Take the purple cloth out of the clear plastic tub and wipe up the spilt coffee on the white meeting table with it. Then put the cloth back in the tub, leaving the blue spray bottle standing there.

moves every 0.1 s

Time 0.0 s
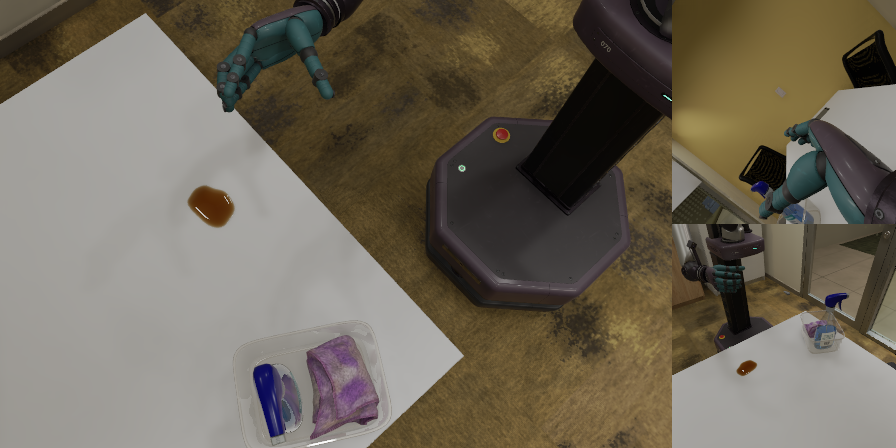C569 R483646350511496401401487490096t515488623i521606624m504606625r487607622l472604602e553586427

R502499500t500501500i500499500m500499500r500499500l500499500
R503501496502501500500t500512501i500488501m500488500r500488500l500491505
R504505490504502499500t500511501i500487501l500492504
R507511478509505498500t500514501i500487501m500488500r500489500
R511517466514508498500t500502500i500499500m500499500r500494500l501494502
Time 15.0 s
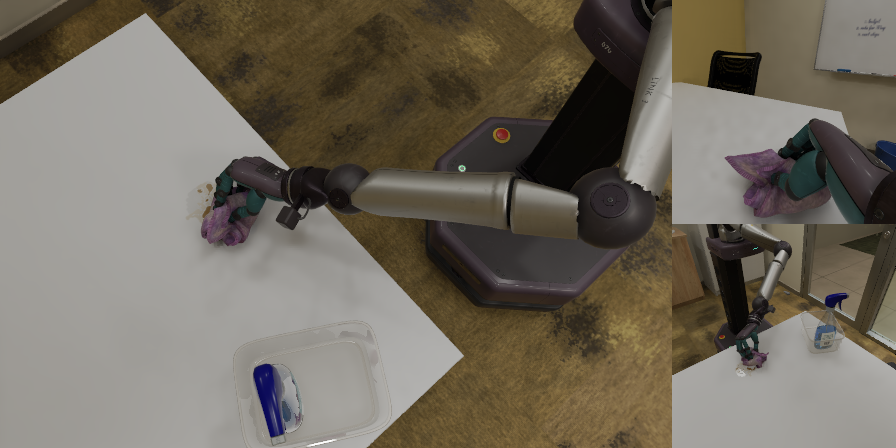C569 R454721344439576477434467567012t514524624i521550626m504553628r488553622l473549609e583660318

R499503524500503499500
R490504530500504499500
R483504532500504500500
R478503532500504500500
R475503531500504500500
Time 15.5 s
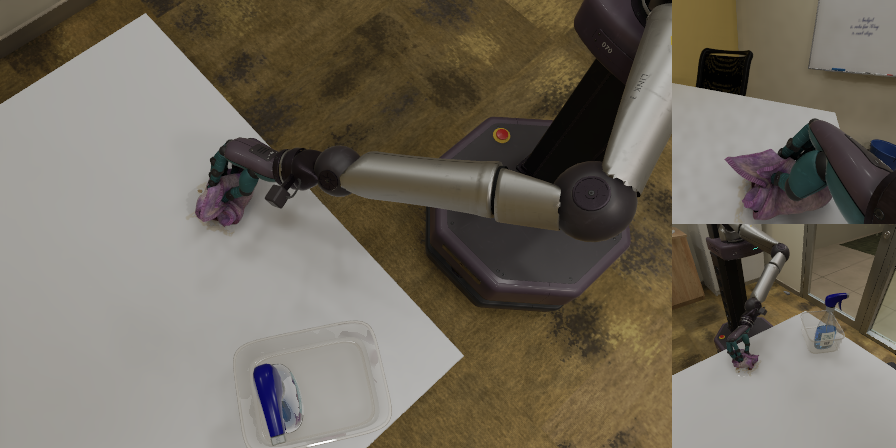C569 R449721354438576480437467570012t514524624i521550626m504553628r488552621l473549609e579661321

R473503531
R471504529499503500500
R469504525499503500500
R476503513
R489503495500500500500
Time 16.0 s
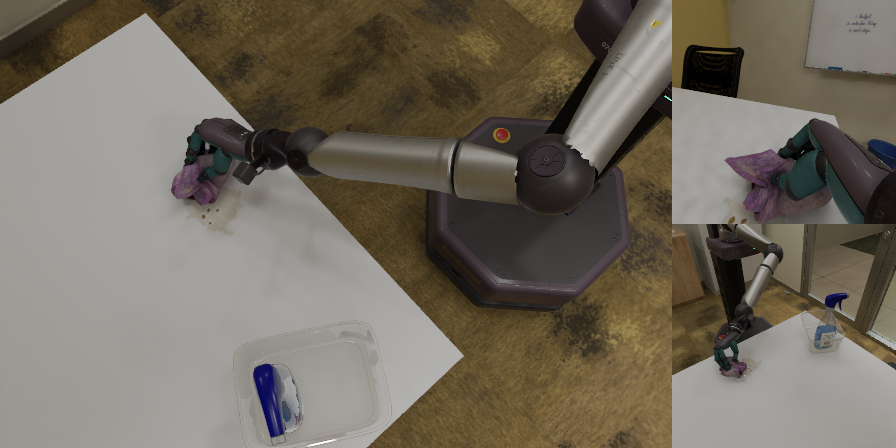C569 R438721363438576482439467572012t513524624i521550626m504553628r488552621l473549609e566658328

R505503479500498500500
R518503468500497501500t508551475
R526504461499496501500
R532504460499496500500
R532503459499496500500
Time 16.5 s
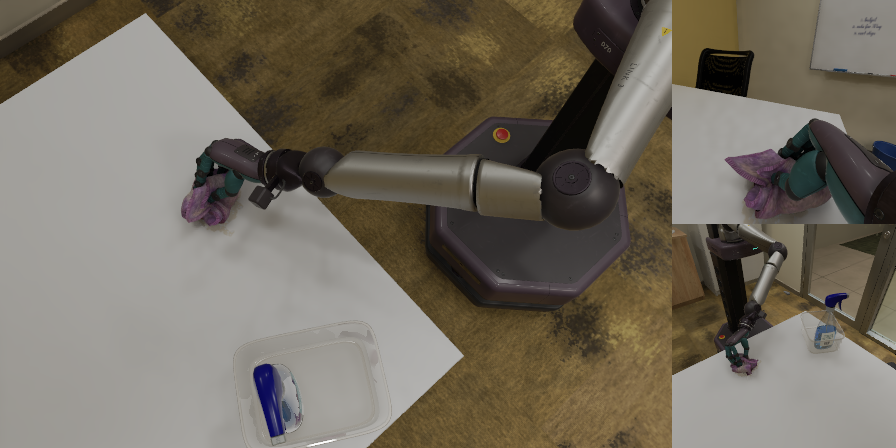C569 R445721351438576479436466569012t514525624i521550626m504553628r488554622l472550610e573658323

R529504459499496500500
R516504468
R498504483
R481504502499501499500
R469504518499502499500r500495498
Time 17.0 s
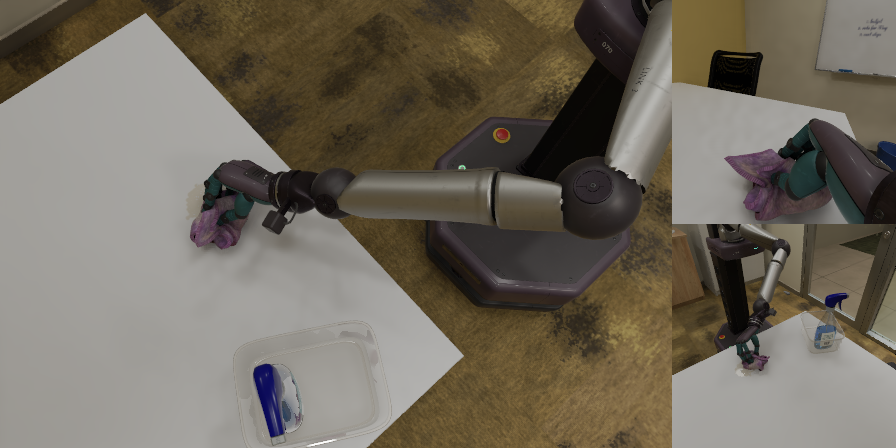C569 R447721343439576478434467568012t514525624i521550626m504553628r488552621l473549609e578656320

R462503530499504499500
R460503537500504500500
R460504537500504500500
R462504531500503500500
R472503516
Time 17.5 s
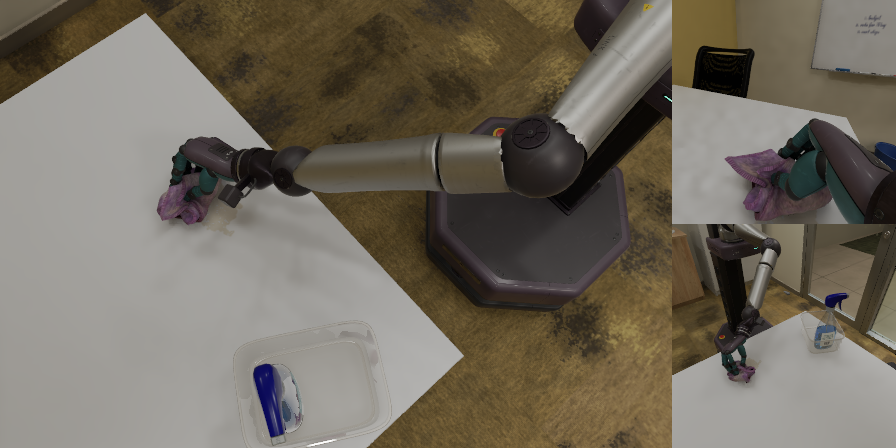C569 R432721355438576481437467570012t514525624i521550626m504553628r488552621l473549609e560650331

R488503496499500501500
R506503477499498501500
R521504465499497501500
R530504457499496500500
R536504456499496500500
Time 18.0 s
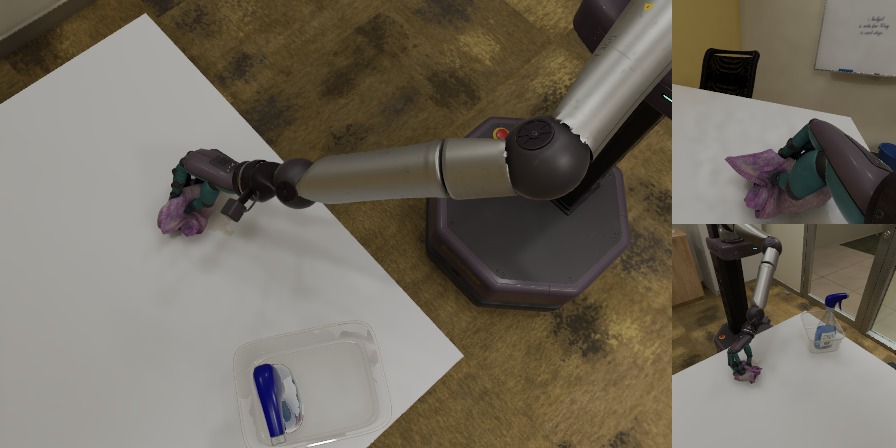C569 R436721346438576479435466569012t514525624i521550626m504553628r487554621l472550610e561649330

R537504455499495500500
R536504455499495500500
R533504457499495499500
R528504463499496499500
R520504473
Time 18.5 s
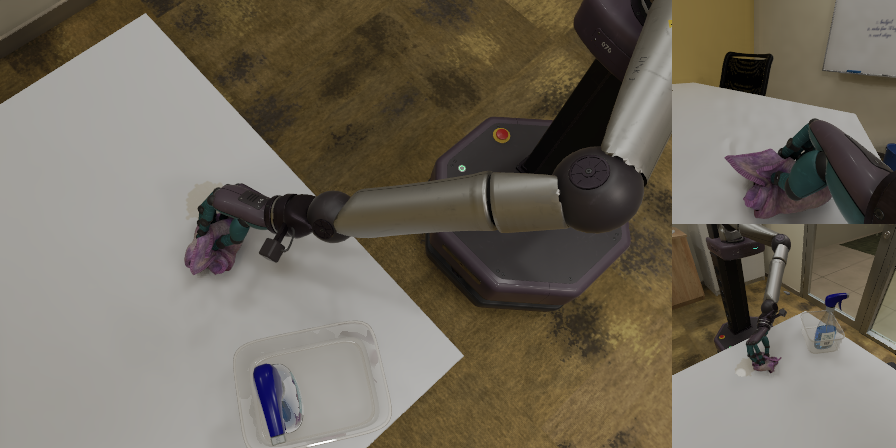C569 R448721330439576475431466565012t514525624i521550626m504553628r487554621l472550610e575649319

R512504483
R507504491
hold
hold
hold
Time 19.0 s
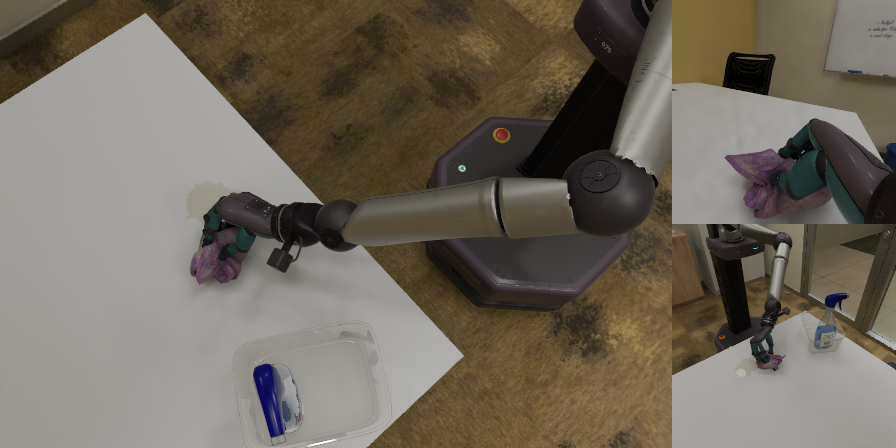C569 R450721327440576475431466564012t514525624i521550626m504553628r487554621l472550610e577648318

hold
R501493500
R503485497499499499500
R509471490500498499500
R518459482500498498500r501495498
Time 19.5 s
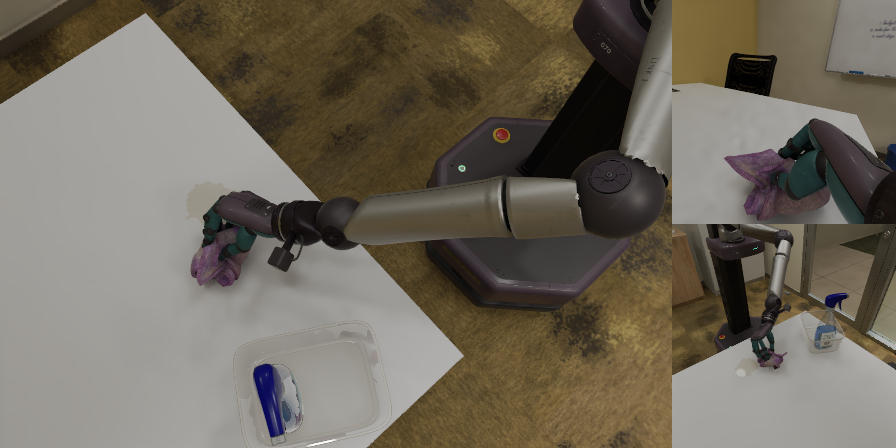C569 R451716325441576474430467563012t514525624i521550626m504553628r487553621l472549609e578646316

R528454473501497497500r501495498
R537456464501496496500
R544463458502495495500
R547467455502494494500e528437493
R549471454502494493500
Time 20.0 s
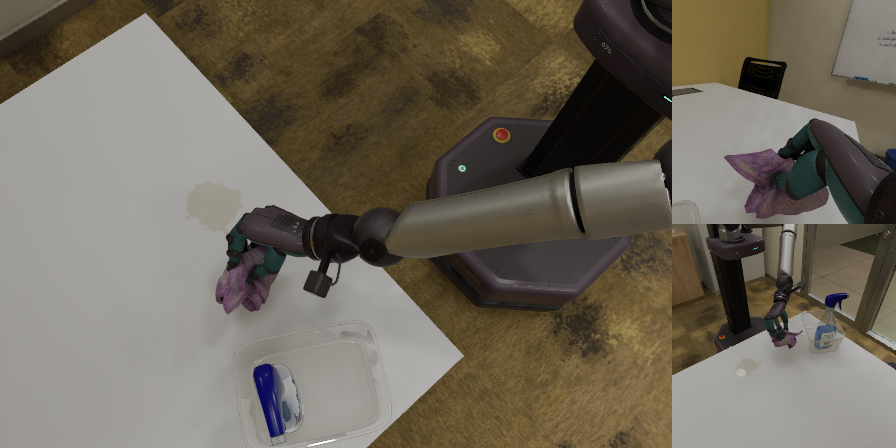C569 R466700310447580472425470558012t515524625i521550626m504553628r488552621l472549609e589623310

R550473453502493493500
R550475452502493492500
R550478450502492492500
R548483447502492491500e506451516
R546488445502491491500t506552474
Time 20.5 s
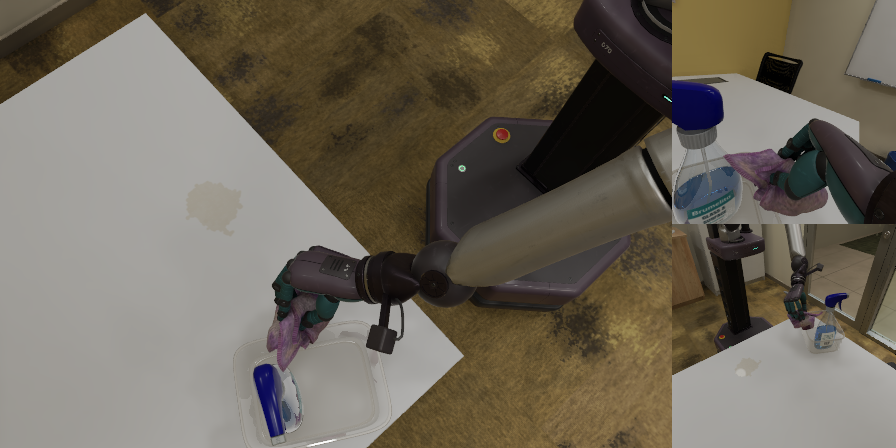C569 R486692290458586470417476550012t516524625i521550625m504552627r488551621l472549609e596600314

R542494443503491491500
R538498446502492491500
R530500454502493493500r501496498
R522501466501495494500
R513500480
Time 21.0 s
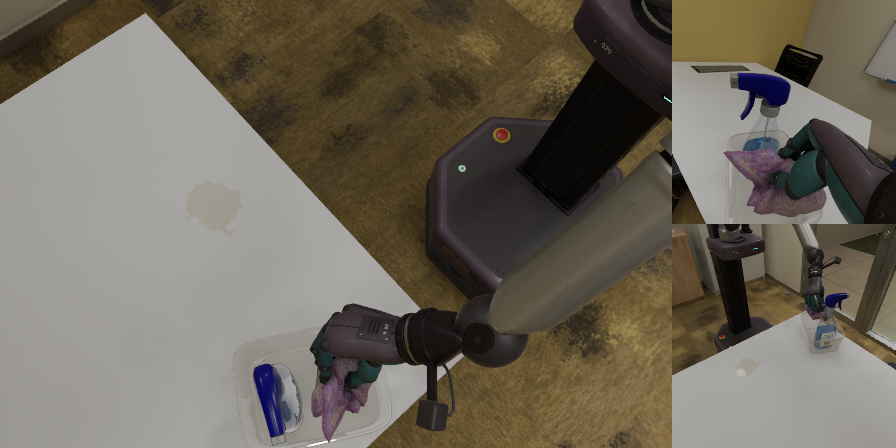C569 R499692271469590470410483541012t516524625i521549625m504551627r488550620l472549609e594592318

hold
R502500497
hold
R500500501500499499500
hold
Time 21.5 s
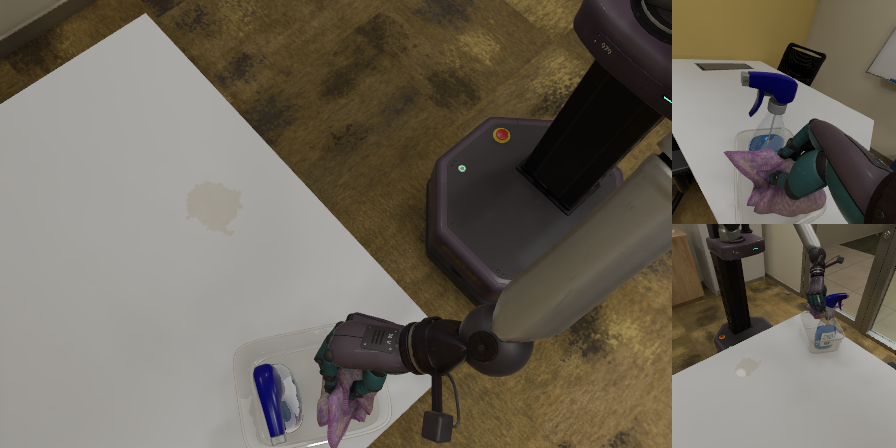C569 R500692269470591470410484540012t516524625i521549625m504551627r488550620l472549609e593592318

hold
hold
R500507502e504507495
R499516502499500500500e503515491
R499529501e502526487
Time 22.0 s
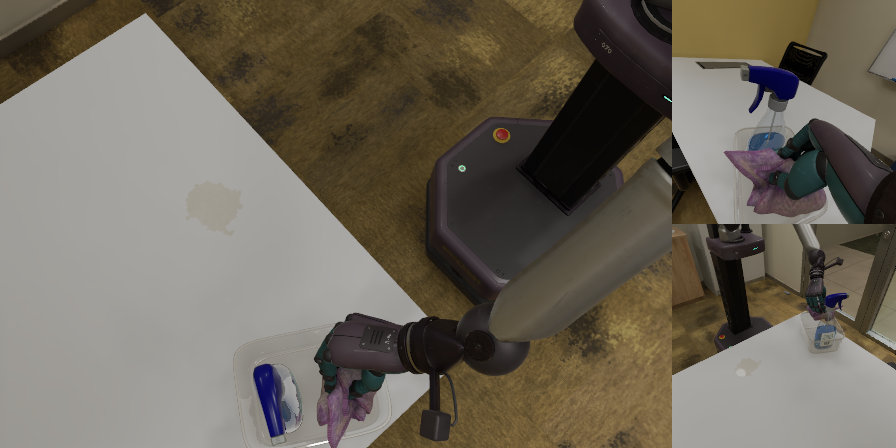C569 R500695269471591470410484540012t517524625i521549625m504551627r488550620l472549609e593594317

R498538501499500501500e500533486
R498545501
R499546501500500501500
R499542501500500501500
R500536501
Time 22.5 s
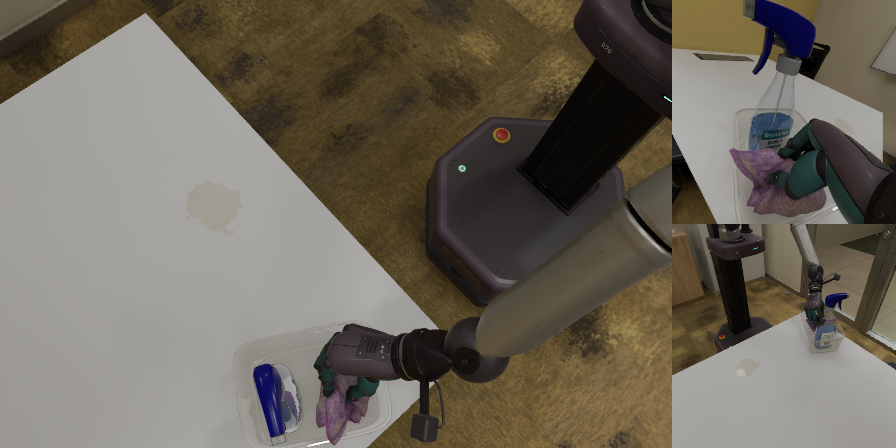C569 R499712269469590470410483540012t517524625i521549625m504551627r488550620l472549609e593608312

R500529501
R500523502
R500514502
R500508502
hold
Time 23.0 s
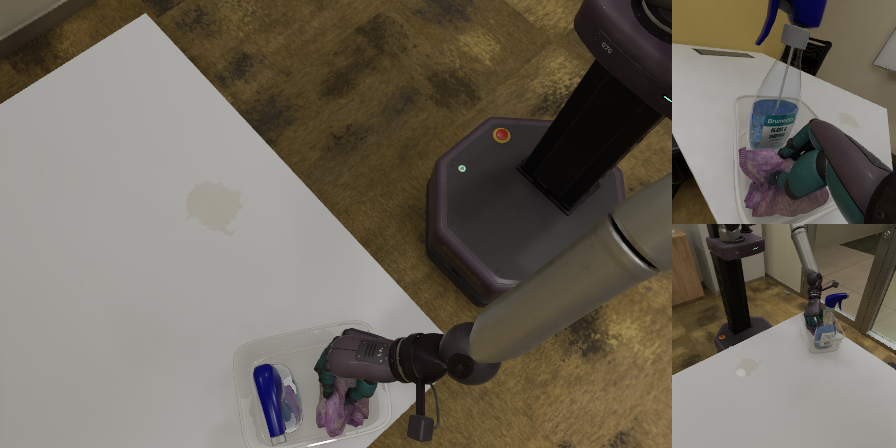C569 R499719269469590469410482540012t517524625i521549625m504551627r488550620l472549609e593615310

hold
hold
R500499501
R500498501500500500500t503544481i498481490m501490493r499503501l498505502
R500497501t500518495i500509501m500513499r499518503l496521503
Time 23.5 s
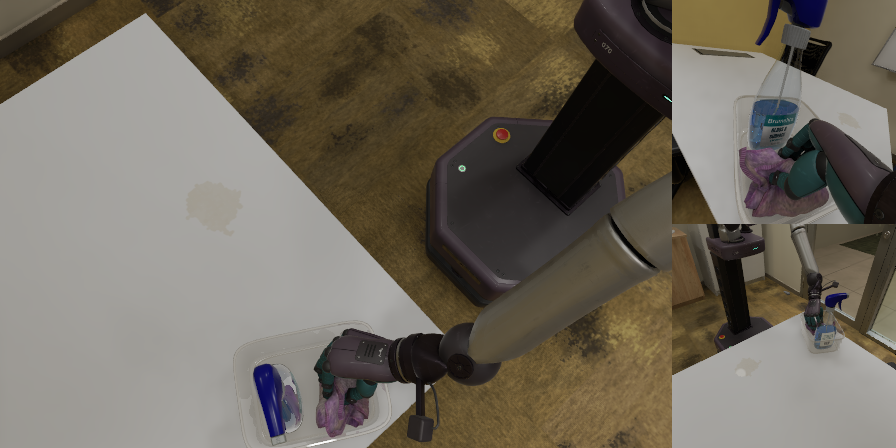C569 R499719269469590470410482540013t516524625i521551626m503553627r488552621l471552611e592615310

R500497501t499488500i500533501m500530501r499530503l498534501
R500496501t499479500i500534500m501530499r500532501l502533498
R500496502t498473499i499527497m501524497r501525498l504519497
R500496502t498479498i500515498m501516497r501517497l502510497
R501495501t499494499i500505499m500507499r500506499l501505498
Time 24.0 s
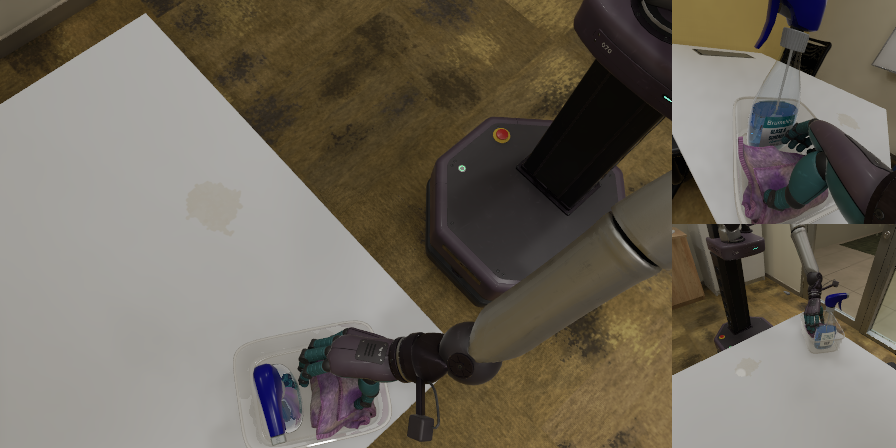C569 R499718269469590470410482540076t515500624i521590625m504590625r488592621l472589609e592614310

R501494501t500502500m500501500r499500500
R501492501i500499500
R500486501i500499500r500498500l501500500e503493500
R500478501l501499501e502486502
R500466501e503474506
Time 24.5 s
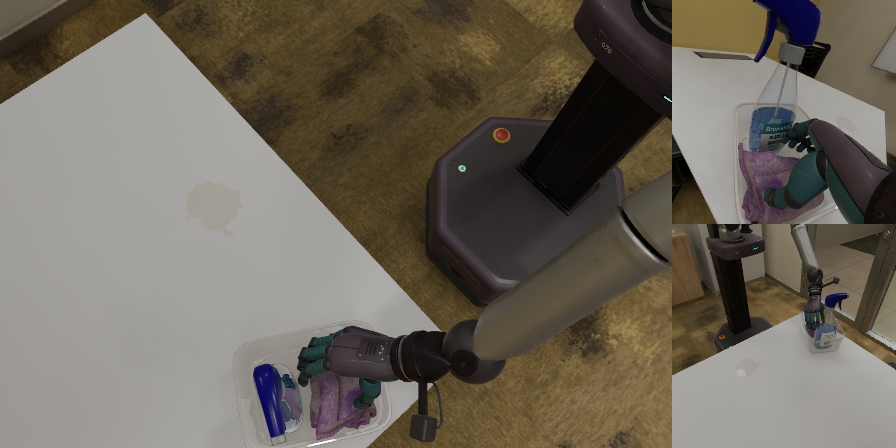C569 R499713269469590470410482540071t515504624i521590625m504590625r487590621l473591608e593611311

R500454502l499500500e502464510
R503442504499500501500l499501500
R508433506498500502500
R518431512496500504500
R528433518494500506500e549452513
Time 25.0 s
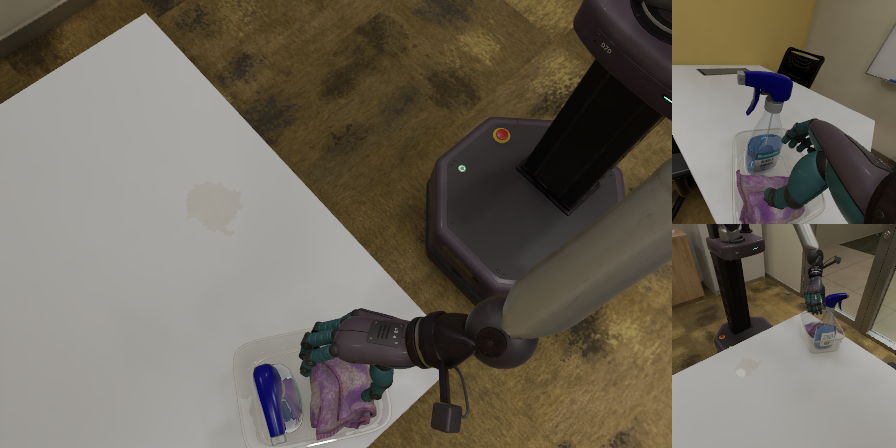C569 R502690271466588467410481540071t515504624i521590625m504590625r488590621l472591609e598594316

R535438523492500508500
R537444525491500508500
R532454523492500507500
R524466518493500505500
R514479511
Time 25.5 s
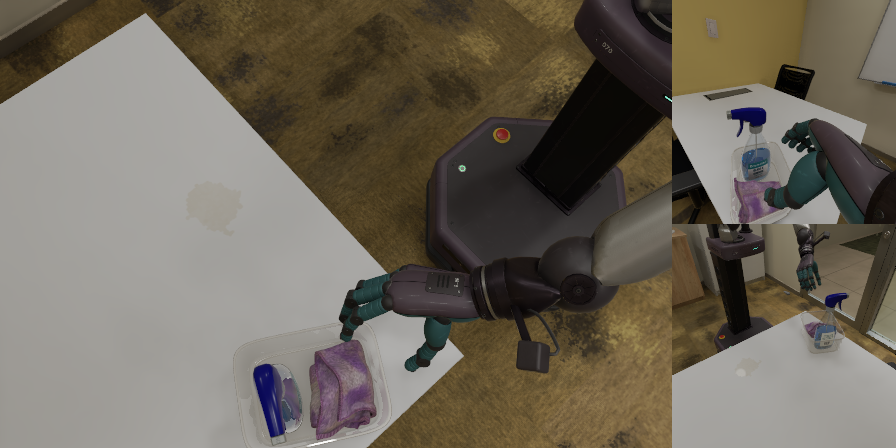C569 R514670279459581458412477542071t515504624i521590625m504590625r488590621l472591608e622581319

R507490506498500502500
hold
hold
hold
hold
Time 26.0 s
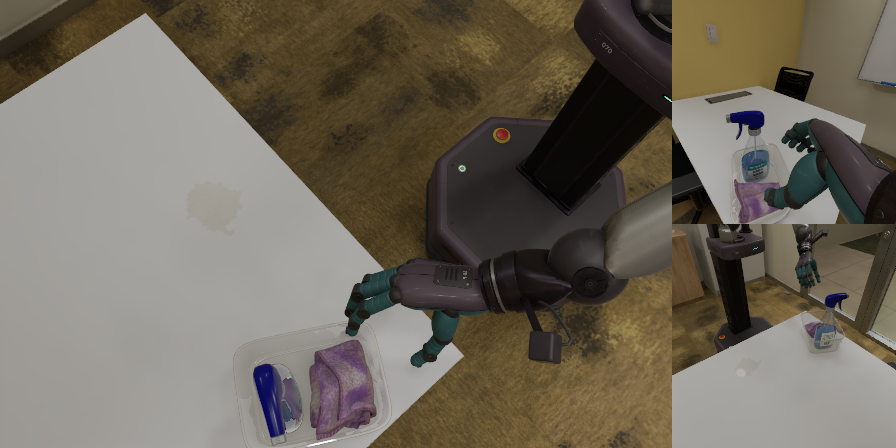C569 R515669279458580457413476542071t515504624i521590625m504590625r488590621l472591608e625581320

hold
hold
hold
hold
hold
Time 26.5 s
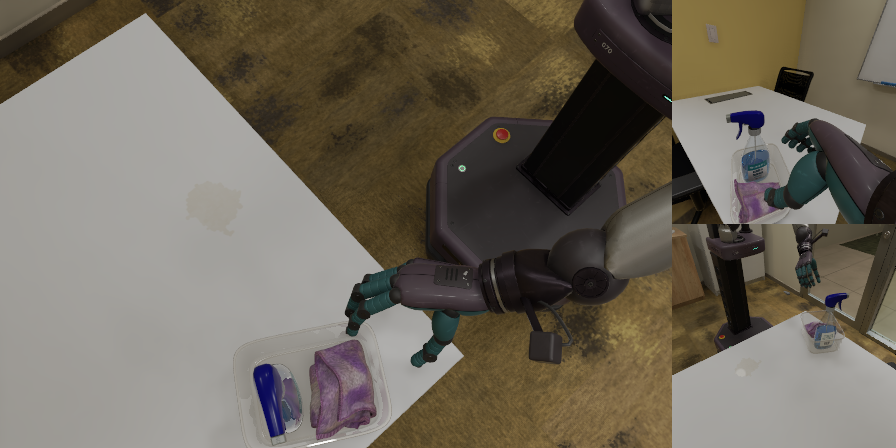C569 R515669279458580458413476542071t515504624i521590625m504590625r488590621l472591608e625581320

hold
hold
hold
hold
hold
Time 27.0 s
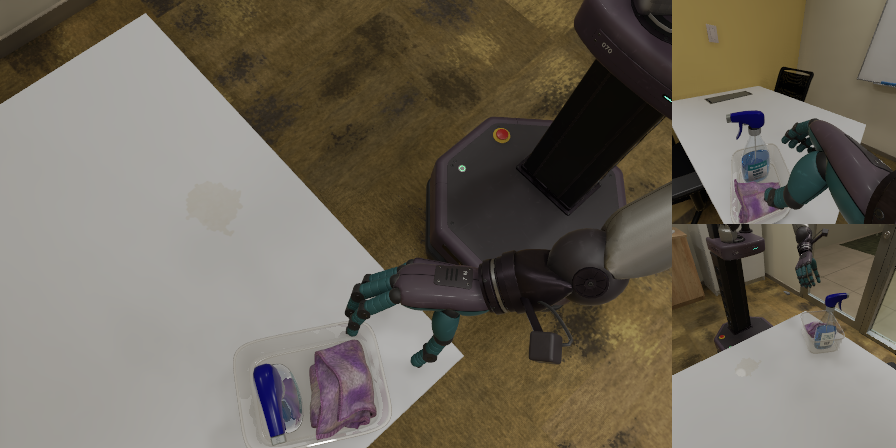C569 R515669279458580457413476542071t515504624i521590625m504590625r488590621l472591608e625581320

hold
hold
hold
hold
hold
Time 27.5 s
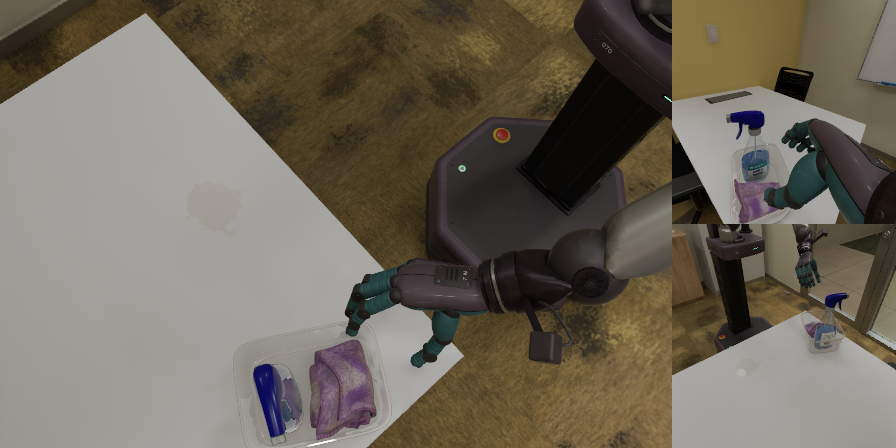C569 R515669279458580457413476542071t515504624i521590625m504590625r488590621l472591608e625581320

done
